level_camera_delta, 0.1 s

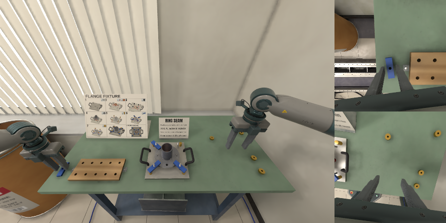R 338 455 346, 0 100 0, 100 0 0, 70. L -551 573 303, 0 100 0, 99 0 15, 35. Base. Head 0 35. Camera 749, 0 58 81, 100 0 0

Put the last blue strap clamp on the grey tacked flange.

R500500500 L499513501500500500497 B500500500
